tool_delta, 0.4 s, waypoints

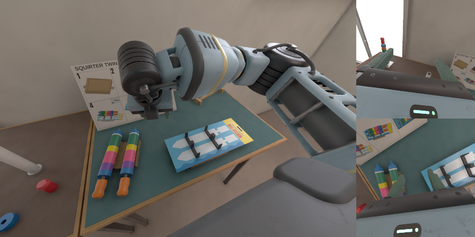R -74 282 293, -3 92 40, 99 -1 10, 60. L -557 69 -29, -58 7 81, 82 8 57, 110. Base. Head -22 45. Camera 464, 0 71 70, 100 0 0

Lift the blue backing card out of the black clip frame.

R515545507500499502469 L513531515498484502483 B500500500
